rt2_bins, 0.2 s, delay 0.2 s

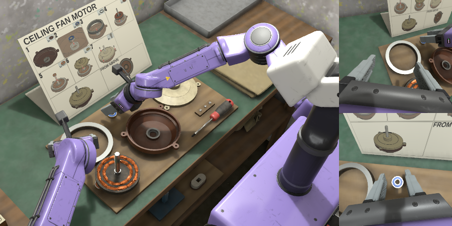R 669 -86 879, 61 17 -77, 26 -97 0, 46. L 582 133 967, 61 -38 -70, -53 -85 1, 94. Base. Camera -27 532 1924, 39 -53 -75, -74 -66 8

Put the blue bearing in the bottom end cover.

0 128 127 122 128 128 127 131 128 128 128 128 128 128 0 128 128 128
